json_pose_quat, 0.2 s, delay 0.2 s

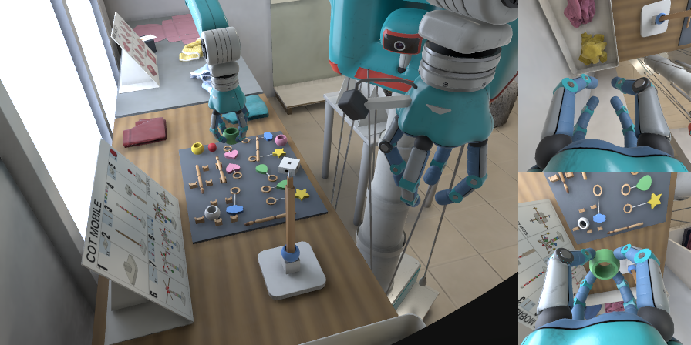R 451 -238 290, 0 0 -100, 5 100 0, 37, tips 0 -26 123, 26 0 122, 0 24 122, -24 0 122. L 604 256 495, 0 0 -100, 0 -100 0, 30, tips 0 22 123, 22 0 123, 0 -22 123, -22 0 123. Base. Camera 946 348 771, -55 -56 -62, -68 73 -6
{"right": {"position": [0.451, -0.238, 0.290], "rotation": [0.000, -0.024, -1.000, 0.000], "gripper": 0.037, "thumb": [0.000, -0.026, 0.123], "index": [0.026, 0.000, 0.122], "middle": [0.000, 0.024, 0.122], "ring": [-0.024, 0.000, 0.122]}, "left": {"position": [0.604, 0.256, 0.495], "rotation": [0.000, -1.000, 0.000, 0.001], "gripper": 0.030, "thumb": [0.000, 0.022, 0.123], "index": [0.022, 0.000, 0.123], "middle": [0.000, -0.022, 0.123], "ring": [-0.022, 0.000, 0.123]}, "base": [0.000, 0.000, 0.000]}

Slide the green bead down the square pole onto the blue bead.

{"right": {"position": [0.473, -0.144, 0.347], "rotation": [-0.001, 0.025, -1.000, -0.003], "gripper": 0.022, "thumb": [0.000, -0.017, 0.119], "index": [0.014, 0.000, 0.118], "middle": [0.000, 0.014, 0.118], "ring": [-0.013, 0.000, 0.118]}}
